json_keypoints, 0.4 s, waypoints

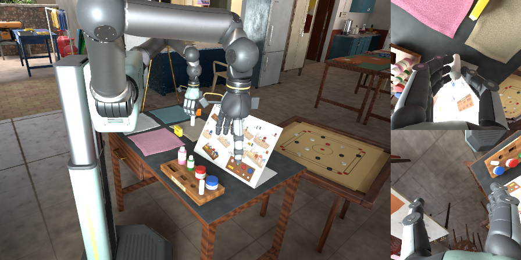R 410 -434 1220, 0 0 -100, 0 100 0, 126, tips 0 -75 145, 23 74 147, 0 74 147, -23 74 147. L 382 275 1010, 1 0 -100, 61 80 1, 18, tips 0 18 145, 23 -13 146, 0 -17 147, -23 -14 146. Base. Camera 230 -1044 1565, 11 89 -45, 99 -11 4
{"right": {"points": [410.1, -434.3, 1340.0, 409.8, -507.4, 1220.0, 410.0, -361.3, 1220.0], "thumb": [0.0, -75.3, 145.1], "index": [23.0, 73.6, 146.7], "middle": [0.0, 73.6, 146.7], "ring": [-23.0, 73.6, 146.7]}, "left": {"points": [381.0, 274.6, 1130.2, 393.2, 290.0, 1010.3, 370.3, 260.0, 1010.1], "thumb": [0.0, 18.4, 145.3], "index": [23.0, -13.3, 145.8], "middle": [0.0, -17.1, 147.5], "ring": [-23.0, -14.4, 146.4]}, "base": [0.0, 0.0, 0.000]}

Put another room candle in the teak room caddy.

{"right": {"points": [410.3, -435.1, 1339.8, 409.9, -507.9, 1219.7, 410.1, -361.8, 1219.9]}, "left": {"points": [366.0, 192.6, 1143.0, 373.8, 199.7, 1022.9, 358.4, 183.4, 1023.1], "thumb": [0.0, 16.1, 144.4], "index": [23.0, -14.3, 146.8], "middle": [0.0, -11.6, 145.8], "ring": [-23.0, -13.9, 146.5]}, "base": [0.0, 0.1, 0.000]}
